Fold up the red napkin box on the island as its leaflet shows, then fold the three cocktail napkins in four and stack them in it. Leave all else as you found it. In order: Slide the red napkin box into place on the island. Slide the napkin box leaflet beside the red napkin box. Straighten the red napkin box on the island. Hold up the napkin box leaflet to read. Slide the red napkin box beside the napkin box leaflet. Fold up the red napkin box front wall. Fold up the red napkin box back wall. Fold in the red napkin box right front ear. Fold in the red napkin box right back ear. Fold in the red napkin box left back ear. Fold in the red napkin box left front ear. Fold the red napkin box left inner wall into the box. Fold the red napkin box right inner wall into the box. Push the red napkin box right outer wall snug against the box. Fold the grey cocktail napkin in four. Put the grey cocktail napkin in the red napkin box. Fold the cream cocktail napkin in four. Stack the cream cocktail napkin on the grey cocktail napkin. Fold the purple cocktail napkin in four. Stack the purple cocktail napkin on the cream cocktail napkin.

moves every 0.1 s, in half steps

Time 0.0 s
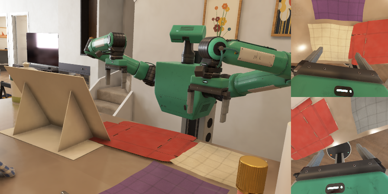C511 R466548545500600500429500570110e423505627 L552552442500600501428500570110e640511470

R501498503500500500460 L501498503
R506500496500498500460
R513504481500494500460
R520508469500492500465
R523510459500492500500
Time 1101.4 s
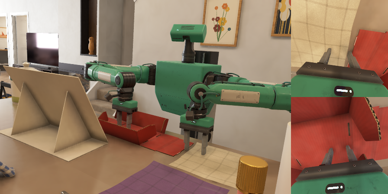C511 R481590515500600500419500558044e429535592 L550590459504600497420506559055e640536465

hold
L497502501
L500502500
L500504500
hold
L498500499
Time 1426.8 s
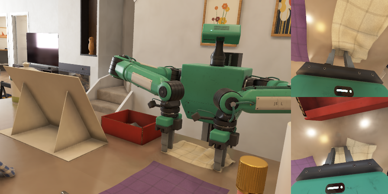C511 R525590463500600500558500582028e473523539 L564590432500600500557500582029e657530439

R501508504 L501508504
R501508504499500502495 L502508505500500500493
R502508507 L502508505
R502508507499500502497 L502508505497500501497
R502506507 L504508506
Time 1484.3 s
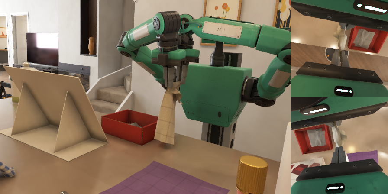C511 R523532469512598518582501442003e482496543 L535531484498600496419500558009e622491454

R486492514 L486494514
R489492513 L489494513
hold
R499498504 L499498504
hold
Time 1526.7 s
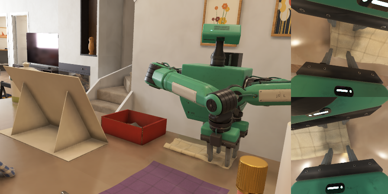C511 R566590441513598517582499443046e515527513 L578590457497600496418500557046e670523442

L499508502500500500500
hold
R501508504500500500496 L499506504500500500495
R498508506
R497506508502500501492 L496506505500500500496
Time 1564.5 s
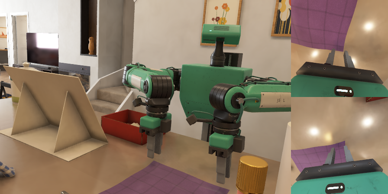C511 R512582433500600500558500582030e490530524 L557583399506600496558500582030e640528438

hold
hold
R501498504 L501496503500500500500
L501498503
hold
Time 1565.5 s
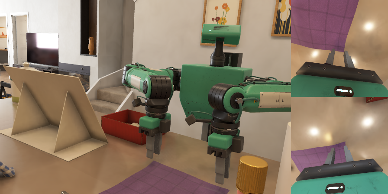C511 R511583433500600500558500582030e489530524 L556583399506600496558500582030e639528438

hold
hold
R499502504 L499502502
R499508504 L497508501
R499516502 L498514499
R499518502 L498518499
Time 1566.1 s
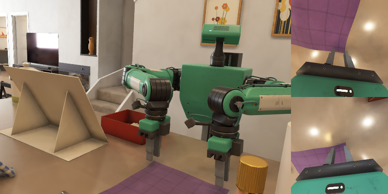C511 R511585433500600500558500582030e489531524 L556585399506600496558500582030e639529438

R499518502499498502500 L498520499e487504500
R499518502 L497520501e487504500
R499516504 L497514501e494512500
R499512504 L499512502e490510499
Le492508499
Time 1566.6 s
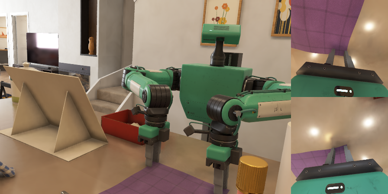C511 R511590433499600500557500582030e489533524 L556590398506600496558500582030e638531438

hold
hold
hold
R499500502 L499500504
R499504502 L499504504
R501508504 L501508503
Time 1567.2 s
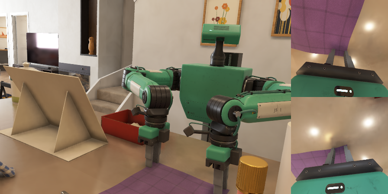C511 R511590433499600500557500582030e489534524 L556591398506600496558500582030e638531438

R501510504 L501508503
L501510503
hold
hold
R499508502
R497508501500500500496 L500510500500500500496
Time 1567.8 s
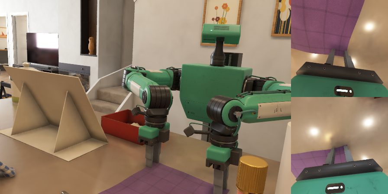C511 R511590433500600500557500582030e489534523 L556591398505600496558500582029e638532438

L498510499
R496508499500500500496 L499508497500500500496
R495508496 L497508497
R495510496500500500495 L498508495498500499495
R494510498 L498510495
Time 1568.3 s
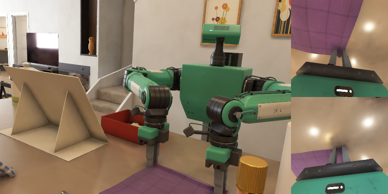C511 R510590432500600500557500582017e490534523 L555591398505600496558500582018e637532438

R494508498500500500496 L498508495498500499496
R494508498 L498508495
R494508498500500500496 L497510497500500500496
R494508498 L497508497
R496508499499500502497 L497508497498500499497
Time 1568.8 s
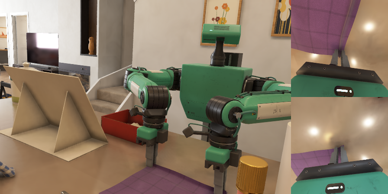C511 R510590431500600500557500582003e491535522 L555591397505600496558500582006e636532438

R494508498 L496508494
R494508498500500500495 L497510497498500499495
L497510497
R496510499
L498508499
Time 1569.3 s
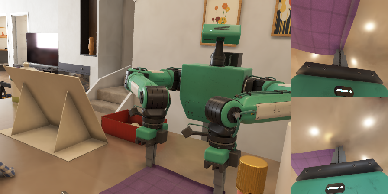C511 R509590430500600500557500582002e492535522 L554591396505600496558500582002e635532438

R498508499
hold
hold
L500510500
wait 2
R499504504498502499500 L499504502501498498500
R498500506 L499498502
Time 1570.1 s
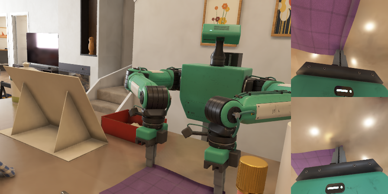C511 R509590430500600500557500582002e492535522 L554591396506600496557500582002e635532438

R497492508 L499492504
R497486509 L499484508
R499476510 L500476511
R500474513 L502472513
R500472513 L500472513
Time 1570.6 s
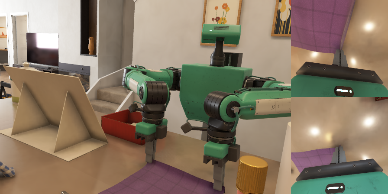C511 R509586432500600499558501582002e489532524 L554587397506600496557500582002e635530438

R500472513 L500472513
R501470515 L501470515
R502468518 L503466516
R501466520 L504466518
R503466520 L503464520502500501500
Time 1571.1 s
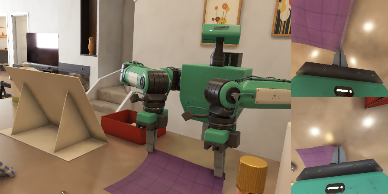C511 R509579435500600499558501582002e486528526 L554579401506600496557500582002e637527438

R505464523 L505464523e505480504
R506464524 L506464524501500503500
R506464525 L508464526
R509464529 L509462529
R511462529 L511464529502500501500
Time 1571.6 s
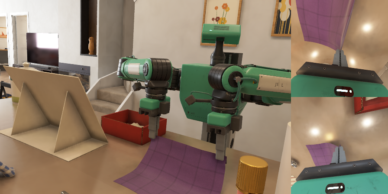C511 R511569441500600499558501582002e483523530 L556570406504600497557500582002e641522439

R510462531 L512462532
R510462531 L512462532502500501500
R512464532 L512462532
R514464533 L514464533501500503500
R516464533 L515464535
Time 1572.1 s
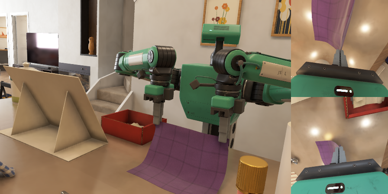C511 R514560448500600499558501582002e479517534 L559560414503600498557500582002e646519440

R515464535 L517464536
R514464537 L517464536502500501500e513482505
R516464538 L516464538
R517466536 L516466538502500501500
R519468536 L519468536
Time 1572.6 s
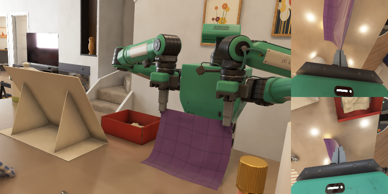C511 R518551457500600499558501582002e476512539 L563551423502600499557500582002e652515441

R521468537 L521468537501500503500
R521470537 L521470537
R519472536 L521470537
R521474537 L521472537
R521476537 L520474539
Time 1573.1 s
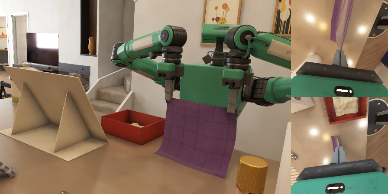C511 R524543466500600499558501582002e474508543 L569543432500600500557500582002e658513442

R521476537 L521478537e514486507
R521478537 L521478535e516486508
R520480535501500498500 L520480535e518484509
R520482535e499484510 L519482536e519474513
R520484535e501472515 L520484535e519478511
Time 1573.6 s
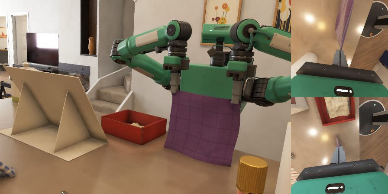C511 R529538475500600499558500582002e473504546 L574538441500600500557500582002e663508445

R521486535e503464520 L522486533e516490508
R521488531e503474516 L520488533e515496505
R517490529 L519490530
R518490528 L516490527
R516492527 L516492527
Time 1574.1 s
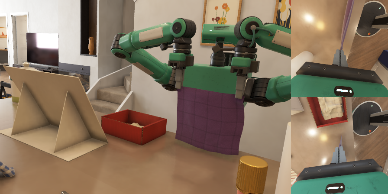C511 R534535483500600500558500582002e473498551 L580536449500600500557500582002e668506447

R515494524 L514492526
R515494524 L513494524
R513494522 L512494521
R510496519 L510494519
R507496515 L509496516
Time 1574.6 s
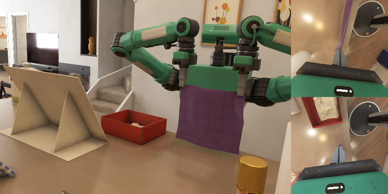C511 R538534488500600500558500582002e473497552 L583534454500600500557500582002e671506448

R506496513 L506496513
L504496508
hold
hold
hold
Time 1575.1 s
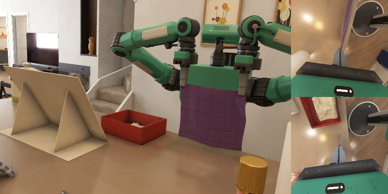C511 R539534489500600500558500582002e473496552 L584534455500600500557500582002e672506448

R501498504
hold
hold
L501500504
R497504501 L499504504
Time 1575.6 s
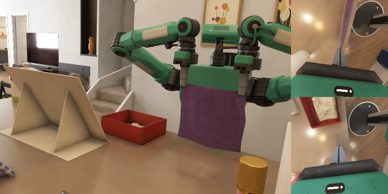C511 R539534490500600500558500582002e473496552 L584534456500600500557500582002e672506448

R496508499 L499510504
R494512498 L497516501
R494516498 L496518499
R493520495 L493518495
R492520493 L492518493
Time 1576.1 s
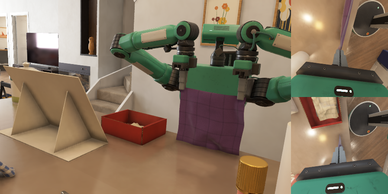C511 R538538488500600500558500582002e472499552 L583539455500600500557500582002e672508447

R491520490 L491518490e497504497
R489520490 L490520488
R490520488 L488518487499500502500
R488520487 L488518487
R486520485 L486520485
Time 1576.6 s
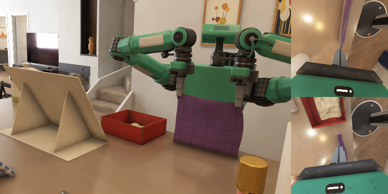C511 R535544484500600500558500582002e471502550 L581544451500600500557500582002e671510446

R485518484499500502500 L485520484
R483520481 L485518484
R485520482 L485518482
R485520482 L485520482
R485520482 L485520482
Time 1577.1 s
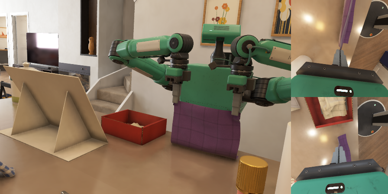C511 R531549479500600500558500582002e471506548 L577550445500600500557500582002e668513444

R485522482 L485520482
R485522482 L485520482
R485520484 L485520482e485506495
R485520484 L485522484e482502496
R485520484 L485520484
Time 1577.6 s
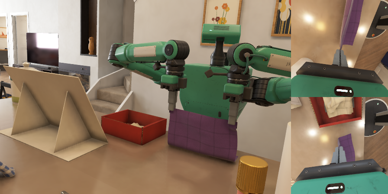C511 R527556473500600500558500582002e470510546 L573556440500600500557500582002e664514443

R485522484 L485520484
R486520485 L486518485
R486520485 L486518485
R486518485 L488518485
R488518487 L488518485
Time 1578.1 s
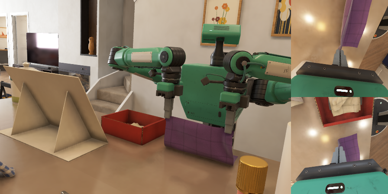C511 R524562468500600500558500582002e471513544 L569562435500600500557500582002e661517442

R490516488e505504493 L488516487
R490514488e505506493 L489514490
R489512490 L491512490
R491512490 L491512490
R493512491 L491510490
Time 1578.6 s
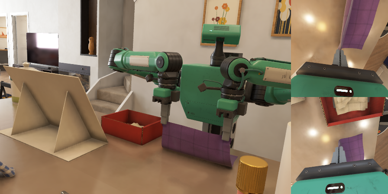C511 R521566464500600500558500582002e471515543 L566567431500600500557500582002e659519441

R494510494 L492508493
R496504499 L496504499
hold
R499498504
hold
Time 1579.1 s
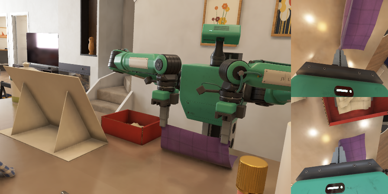C511 R520567463500600500558500582002e471516542 L566568429500600500557500582002e658520441

L499498502
hold
R502500505 L502500505
R505500510 L505500510
R506502513 L508500513500502500500
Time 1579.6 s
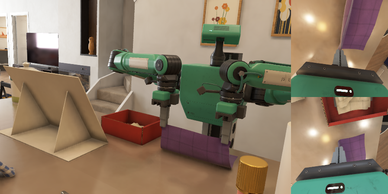C511 R521568464500600500558500582002e471516542 L566568430500600500557500582002e658520441

R507502515 L507502515
R509504516 L508504518
R509506516 L508504518
R508508518 L510506519e508500501
R508508518501500498500 L512508519e510498501
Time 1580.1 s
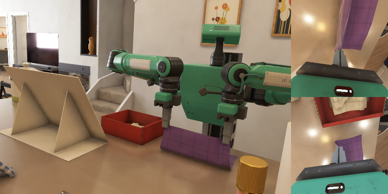C511 R523570467500600500558500582002e470517544 L569570434500600500558500581002e661520441

R510508519 L512508521
R512508519 L512508521
R512510519 L512510521
R510512519 L512512519
R510514519 L512514519
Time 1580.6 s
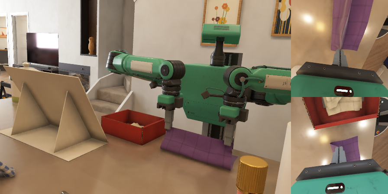C511 R526573472500600500558500582002e468518545 L572574439500600500558500581002e664521441

R510514519 L512514521
R510516519 L510514520
R510516519 L510514519
R510516519 L511514517
R510516519 L512516519
